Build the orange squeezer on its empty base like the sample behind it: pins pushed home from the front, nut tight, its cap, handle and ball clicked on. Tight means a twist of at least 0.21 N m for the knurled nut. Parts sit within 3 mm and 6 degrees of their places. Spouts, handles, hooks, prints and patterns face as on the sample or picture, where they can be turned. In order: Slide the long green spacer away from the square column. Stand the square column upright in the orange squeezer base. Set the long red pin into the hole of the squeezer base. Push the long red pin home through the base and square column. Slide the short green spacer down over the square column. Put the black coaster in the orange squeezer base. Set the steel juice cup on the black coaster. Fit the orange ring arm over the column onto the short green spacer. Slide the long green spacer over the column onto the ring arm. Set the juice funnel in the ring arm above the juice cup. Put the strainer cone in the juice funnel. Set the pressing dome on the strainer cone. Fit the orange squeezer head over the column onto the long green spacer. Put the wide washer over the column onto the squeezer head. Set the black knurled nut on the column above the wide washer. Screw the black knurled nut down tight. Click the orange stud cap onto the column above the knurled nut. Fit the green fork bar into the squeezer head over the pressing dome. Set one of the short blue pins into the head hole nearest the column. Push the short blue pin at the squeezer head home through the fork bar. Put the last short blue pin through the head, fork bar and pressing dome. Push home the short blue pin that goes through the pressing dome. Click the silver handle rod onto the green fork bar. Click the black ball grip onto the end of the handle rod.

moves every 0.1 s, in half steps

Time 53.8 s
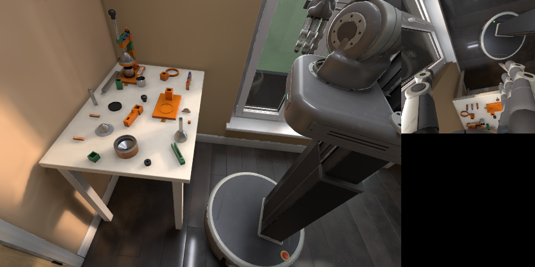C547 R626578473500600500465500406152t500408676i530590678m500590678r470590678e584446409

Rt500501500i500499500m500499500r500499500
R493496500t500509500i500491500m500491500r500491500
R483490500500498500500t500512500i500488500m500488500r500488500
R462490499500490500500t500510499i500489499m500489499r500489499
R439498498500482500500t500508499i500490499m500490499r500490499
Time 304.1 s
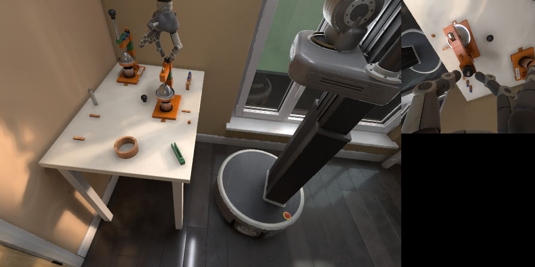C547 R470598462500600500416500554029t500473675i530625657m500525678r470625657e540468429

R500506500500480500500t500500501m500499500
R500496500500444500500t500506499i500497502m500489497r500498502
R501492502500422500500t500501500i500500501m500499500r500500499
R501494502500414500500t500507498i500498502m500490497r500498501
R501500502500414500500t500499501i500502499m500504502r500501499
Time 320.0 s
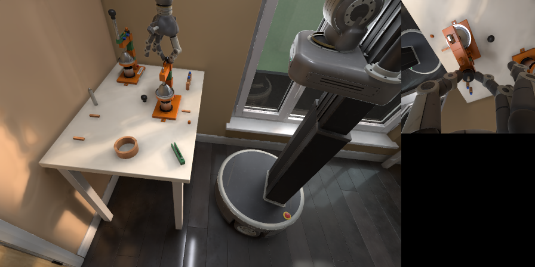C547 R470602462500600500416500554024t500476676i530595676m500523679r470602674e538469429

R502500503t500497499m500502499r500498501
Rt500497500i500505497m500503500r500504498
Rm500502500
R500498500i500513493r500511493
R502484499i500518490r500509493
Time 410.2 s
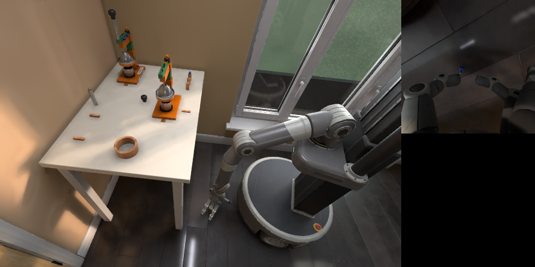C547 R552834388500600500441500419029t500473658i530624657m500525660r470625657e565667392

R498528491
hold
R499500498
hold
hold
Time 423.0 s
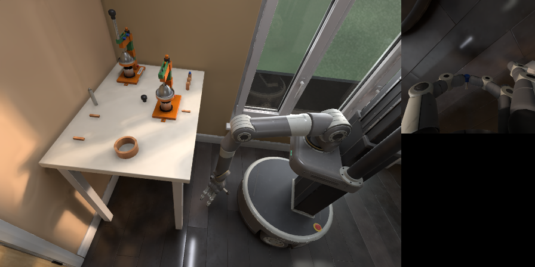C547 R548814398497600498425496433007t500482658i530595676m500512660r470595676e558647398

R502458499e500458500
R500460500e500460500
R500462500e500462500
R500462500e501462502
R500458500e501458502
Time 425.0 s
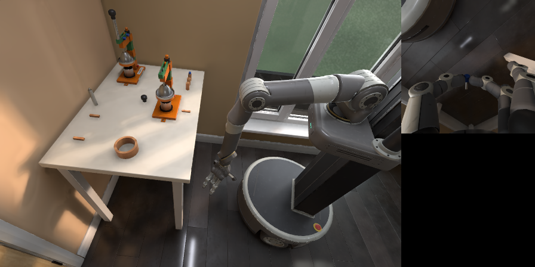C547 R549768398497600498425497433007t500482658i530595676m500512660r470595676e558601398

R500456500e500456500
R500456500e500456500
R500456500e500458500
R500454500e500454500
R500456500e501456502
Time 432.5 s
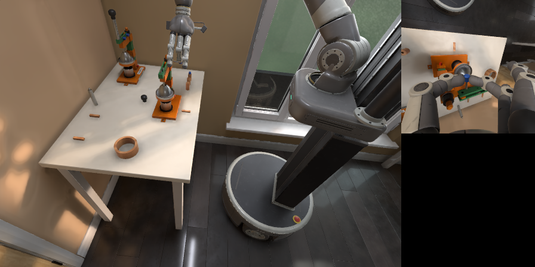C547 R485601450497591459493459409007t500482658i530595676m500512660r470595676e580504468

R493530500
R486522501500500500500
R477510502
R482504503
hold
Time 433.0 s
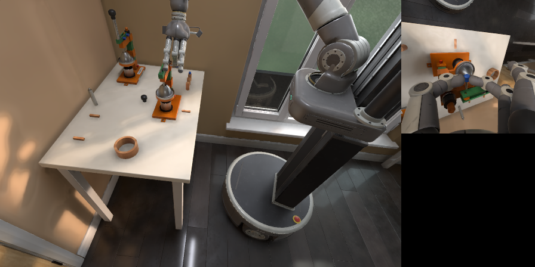C547 R481605450497591459493459409007t500482658i530595676m500512660r470595676e576508469

hold
hold
R499500498
hold
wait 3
R496500501
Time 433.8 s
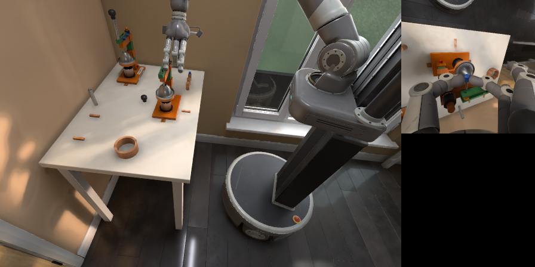C547 R481605450497591459493459409007t500482658i530595676m500512660r470595676e576508469

R493500500
R490500500
R491500502501500502500
R491500502
R493500500
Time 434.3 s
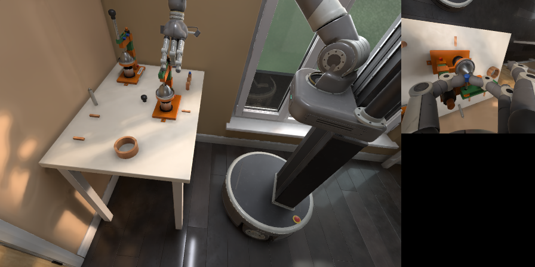C547 R479605451496591460493459409007t500482658i530595676m500512660r470595676e574509468

R493500500
R493500500
R494500502
hold
hold
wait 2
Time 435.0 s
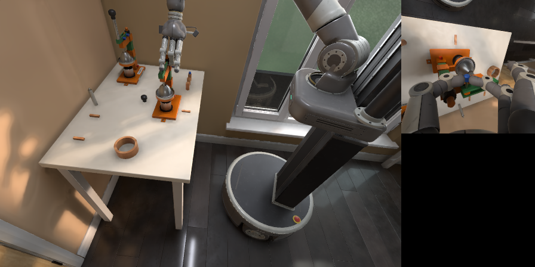C547 R477605451496591460493459409007t500482658i530595676m500512660r470595676e573510468

R497500500
R493500500
R493500500
R493498500
hold
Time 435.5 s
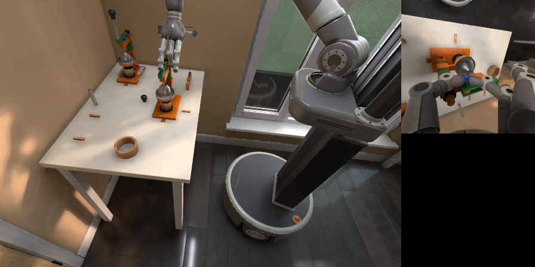C547 R476605451496591460493459409007t500482658i530595676m500511660r470595676e572511468

hold
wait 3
Rt500502499m500496498
Rt500501500m500499500
Rt500498500m500502500
Rt500497500m500503500
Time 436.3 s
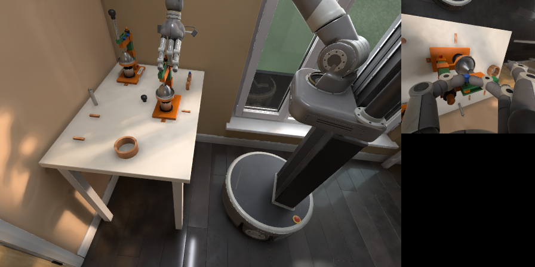C547 R476605451496591460493459409007t500481658i530595676m500512660r470595676e572511468

Rt500495500m500505500
Rt500492501i500509496m500509500r500508496
Rt500492501i500519490r500516491
Rt500493500i500520488r500517490
Ri500516489r500516490
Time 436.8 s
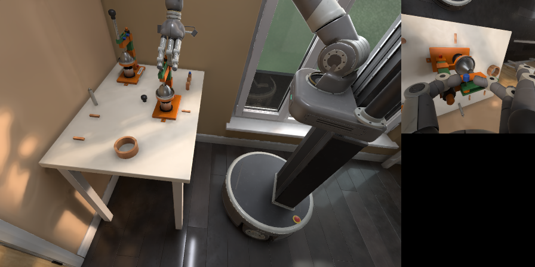C547 R476605451496591460493460409024t500474658i530611668m500521660r470609669e572511468

R498502501i500512491r500512491
R506502501i500509493r500510492
R514502499t500498500r500507494
R523500498t500499500
R526500495502498499500t500504500i500501499
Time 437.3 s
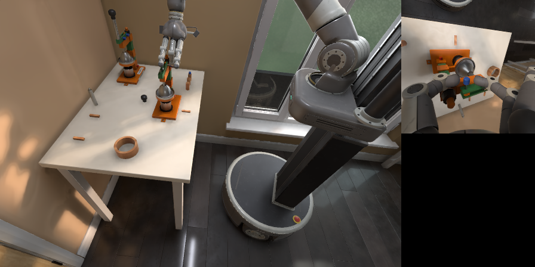C547 R479605451496591460493460409027t500471658i530624658m500522660r470623658e574509468

R520500490507498500500i500501499
R508502484512500499500
R501500482513500498500t500502500
R500502483513500498500
R499502486512500499500
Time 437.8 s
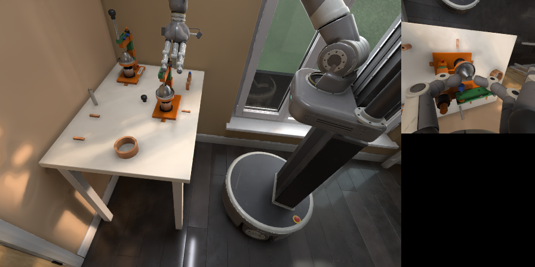C547 R481606447497595469493469405023t500475658i530625657m500522660r470624657e575504463

R499502486510500500500
R498502487510500500500
R494502492
R491500494503500500500
R492500499
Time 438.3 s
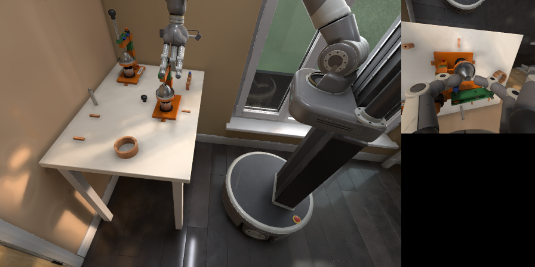C547 R480607444498597476493475403023t500475658i530625657m500522660r470624657e573502459

R490500500
R487500502
R486500501t500501500
R486500501
R486500501
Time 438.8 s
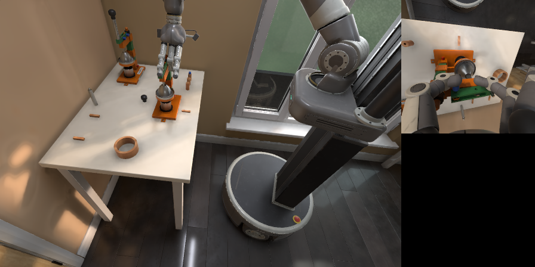C547 R477607445497597476492476403023t500475658i530625657m500522660r470624657e571503459

R486500501
R486500501
R487500500
R492500499
R493500500500498500500
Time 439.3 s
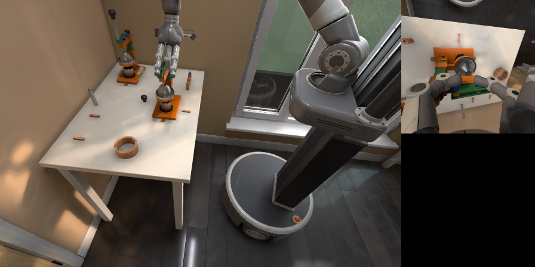C547 R475606445497597476492476403023t500476658i530625657m500522660r470624657e569505459

hold
hold
R503502498
R515502496
R532500496
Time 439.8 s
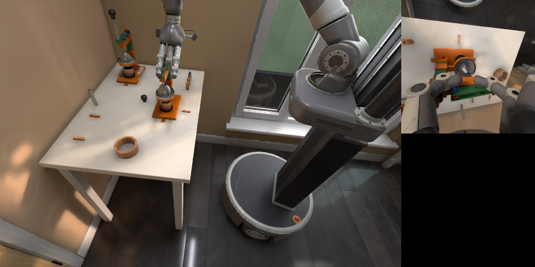C547 R477607444497597476492476403022t500476658i530625657m500522660r470624657e571503459

R545498497
R539498496
R528500497
hold
hold
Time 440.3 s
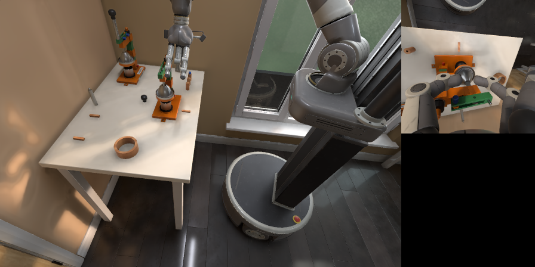C547 R485607444497597476493476403022t500476658i530625657m500522660r470624657e577498459

hold
Rt500497503m500503503
Rt500483514m500517513
Rt500461521m500542520
Rt500445516m500555515
Rt500448505m500548504
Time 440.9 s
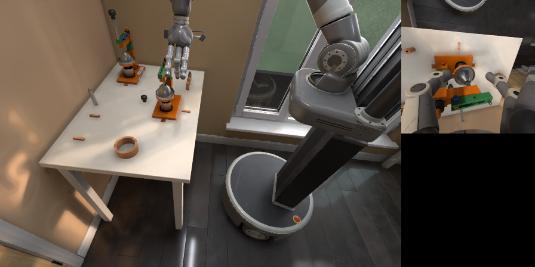C547 R485607444498597476493476403097t500442679i530625657m500562681r470624657e576499459

Rt500469498m500529497
Rt500484496
hold
hold
R503474500500502500500t500506499m500492500
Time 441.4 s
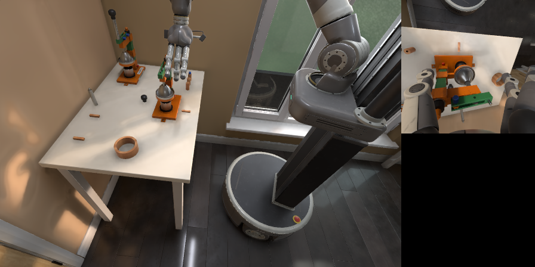C547 R485607444498597476493476403152t500409676i530625657m500590678r470624657e576499459

R502448503501506502500t500511500m500488500
R504444512502512503500t500510499m500489499
R506454525502518503500t500509499m500490499
R508464551505530506500t500507500m500489500
R512470576507542510500t500507500m500488500e548472497
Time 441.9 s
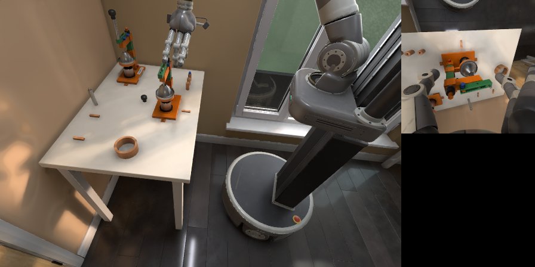C547 R486594450491597480478478405126t500423676i530625657m500572678r470624657e584491456

R515478591508550511500t500506500m500487500
R518488601511556512500t500507499m500488500
R516494605513558510500t500507499m500488500
R515498604514556509500t500508499m500488500
R516502605516556508500t500509500m500488500
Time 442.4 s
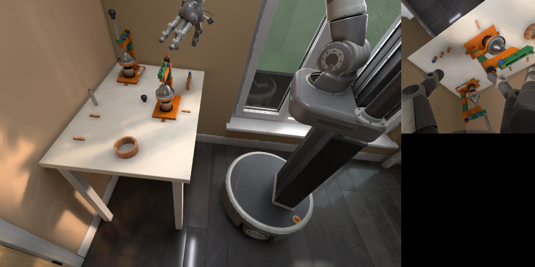C547 R490591475476597497439482423100t500432676i530625657m500555678r470624657e594484452

R515502604518556507500t500509500m500488500
R513508602518556504500t500510500m500488500
R512520600518556501500t500510500m500488500
R511536592517554500500t500510500m500488500
R507550577519552499500t500511500m500488500
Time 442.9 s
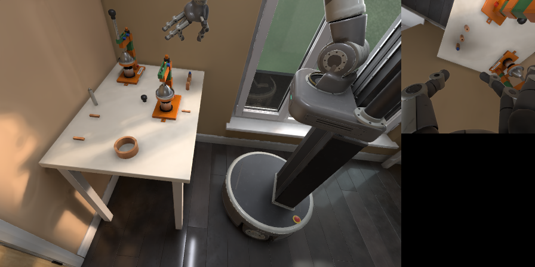C547 R494595507479594526406488468066t500446676i530625657m500535678r470624657e588485449

R504568556518550497500t500512500m500495500
R500584537516548495500t500512500m500495500
R497598520518550494500t500512500m500496500
R496606505518552491500t500512500
R495610496516546491500t500512500e404584484
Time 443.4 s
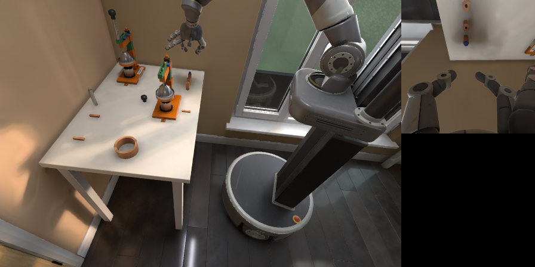C547 R496618517502589545401494516040t500463676i530625657m500526678r470624657e565500446

R495608496512536493500t500502499i500499500m500495499e421586494
R499592498506520495500t500506498i500495504m500487496r500496504
R500568497503506498500t500501500i500501500m500499500r500501500
R500536497t500508499i500498502m500493498r500497503
R499512498t500501501i500503498m500508502r500501498
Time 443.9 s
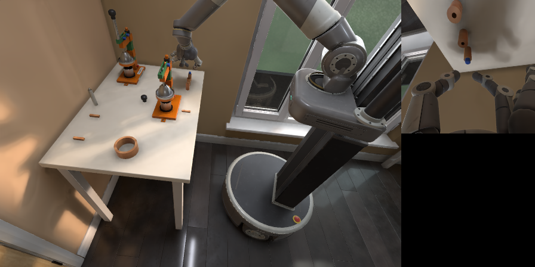C547 R495640517514587548406496533025t500471675i530623658m500519676r470623659e552516446

Rt500502501
Rt500500501m500507502r500504496
hold
Rr500505496
Rr500505496
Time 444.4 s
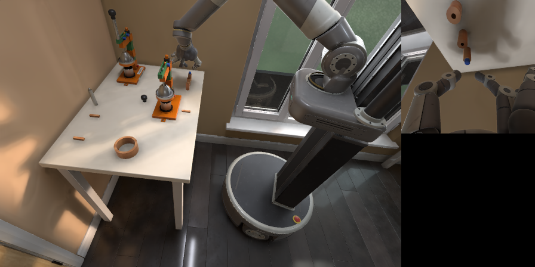C547 R495640517513587548406496533030t500472676i530625657m500525678r470621660e552516446

hold
Rr500501499
Rr500501499
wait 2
R502518499
R502536499
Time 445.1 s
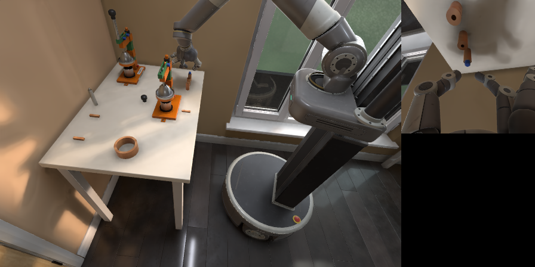C547 R495642516513587548406496533030t500472676i530625657m500525678r470623658e551516446

R500540500
R499532498
R502524499
R502518499
R500510500
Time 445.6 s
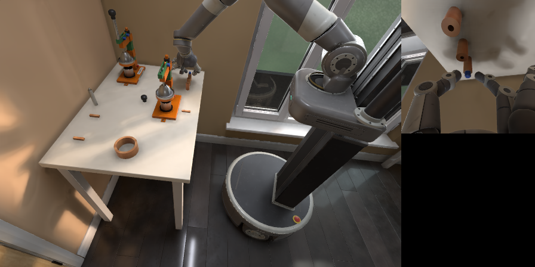C547 R495650516513587548406496533030t500472676i530625657m500525678r470623658e548522447

hold
hold
Rt500504500m500496500
Rt500512500m500488500
Rt500503499i500499501m500495498r500501499
Rt500502500i500499500m500498500
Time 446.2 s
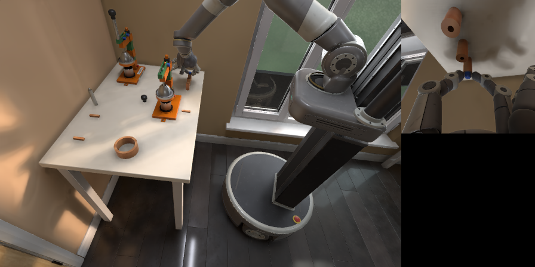C547 R495650516513587548406496533016t500479676i530625657m500518677r470623659e548522447

Rt500501500m500499500r500502498
Rt500506498i500499501m500491498r500500499
Rt500503500i500504497m500498500r500502498
Rt500499500r500503497
Rt500504499i500502498m500495498r500503497
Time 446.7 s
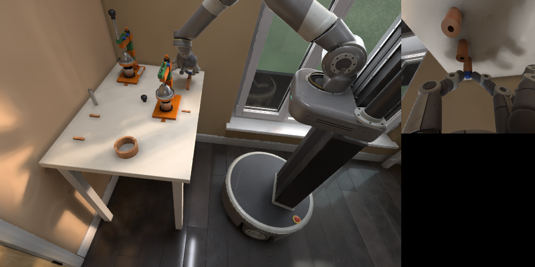C547 R495650516513587548406496533013t500480675i530622659m500516678r470620661e548522447

Rt500508497i500497502m500486495r500499501
R500498500t500512496i500493506m500482493r500495504
R500492500i500492506m500484493r500493505
R500486500t500511496i500494504m500484493r500493505
R500480500t500507497i500495504m500489496r500492505
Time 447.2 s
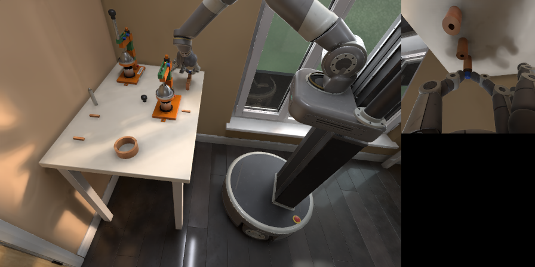C547 R495648516513587548406496533009t500482675i530611668m500514677r470612667e549521447

R500478500t500504499i500493505m500494498r500492505
R500484500i500493504r500492505
Ri500498501r500492504
hold
Ri500497501r500495502
Ri500496502r500495502
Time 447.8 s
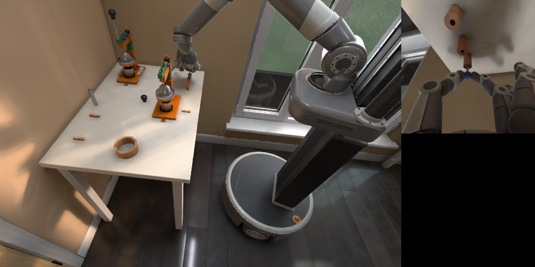C547 R495645516513587548406496533010t500481676i530605671m500514677r470599674e550519446

Ri500495502
Ri500495502
hold
R500496500i500495502
R500484500
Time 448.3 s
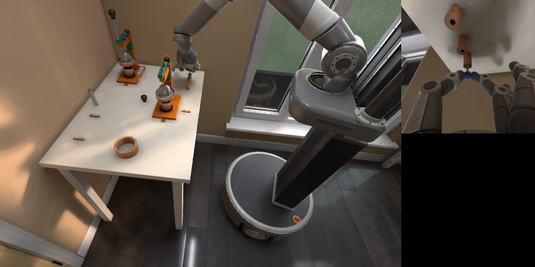C547 R495644516513587548406496533010t500481676i530597675m500514677r470596675e550519446

R502466499
R502436499496502508500
R502412496493504518500t500506498m500493497
R503400483487508532500t500507497m500491496
R500404463479512545500t500506498m500493497r500499501
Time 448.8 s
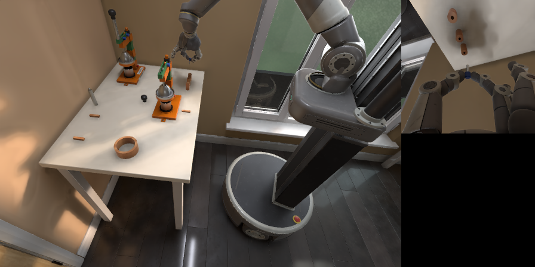C547 R495624513498591542409481537010t500481675i530595676m500514677r470596676e561503446

R496414444477514549500t500507498m500491497
R494426428475518551500t500507497m500488495
R490442413472522550500t500509497m500486495
R491452404471522549500t500510496m500485494
R489462401471524549500t500511496m500483493
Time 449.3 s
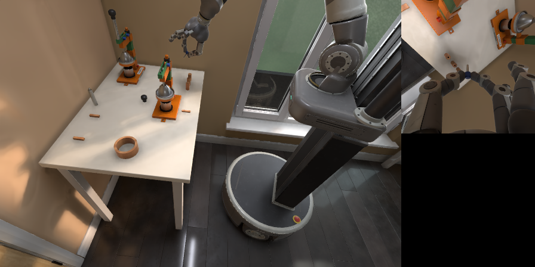C547 R492606491461589525434454560009t500482675i530595676m500514677r470595676e586483441

R489468398471526549500
R488470397472528546500m500483493
R487470395471528544500
R486472394471528544500
R487474398471530541500e515484466
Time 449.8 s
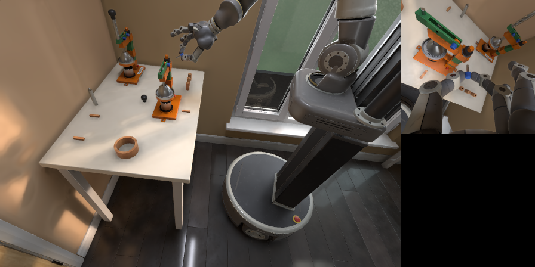C547 R488597462432571519476453585009t500482675i530595676m500514677r470595676e598475433

R485478396473530540500
R485484396474528539500
R491494417479522533500
R493504440485516524500
R495518459491510514500
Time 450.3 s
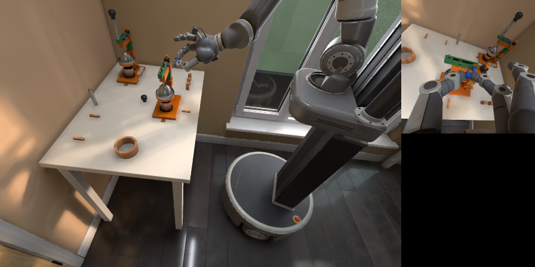C547 R485594440418552524508468594009t500482675i530595676m500514677r470595676e595474426

R497528475493506510500
R499540488496504508500t500507497i500499501m500488495r500499500
R498544497496504505500t500504499m500493498
R487534500498502504500
R480520503r500501500
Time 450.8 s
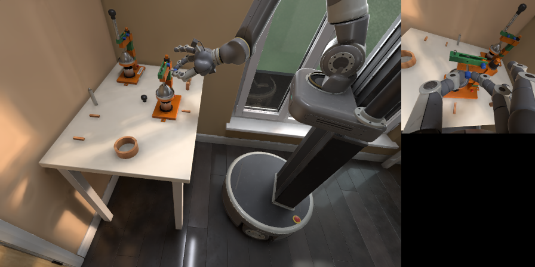C547 R483604438416548525513472595010t500481676i530594677m500515678r470594677e583481432

R487508502t500505498
R496502501
hold
R500500500
hold
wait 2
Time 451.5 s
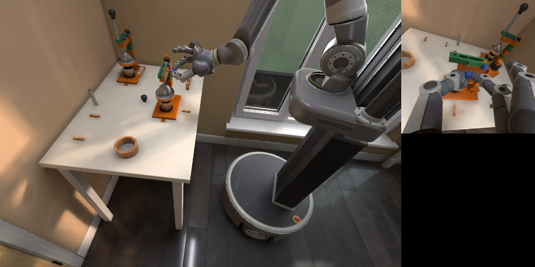C547 R481605438416549525513472595010t500482676i530594677m500515678r470595677e581482433

hold
hold
R498502501500502507500
R498504501501504512500
R497504500500504510500i500501499m500491496
R494500499m500492497
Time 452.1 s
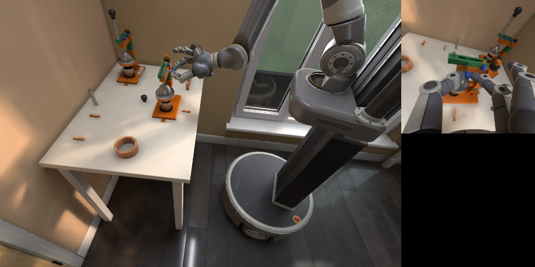C547 R481605438414543527517473595010t500481676i530594676m500514678r470595677e577485434

R493500500
R491500502r500500499
R488500501
R487500500
R490500500
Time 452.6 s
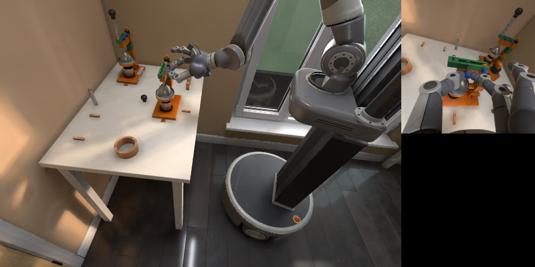C547 R478605438414543527517472595010t500481676i530595676m500514678r470595676e576486435

R493500500
hold
hold
hold
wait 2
R493500500
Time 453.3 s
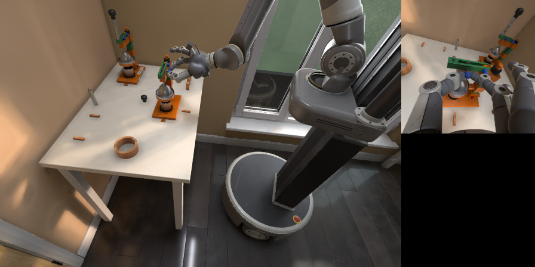C547 R477605439414543527517473595010t500481676i530595676m500514678r470595676e576486435

R486500501
R484500502
R488500501
Rm500491496
Rt500506498m500489495
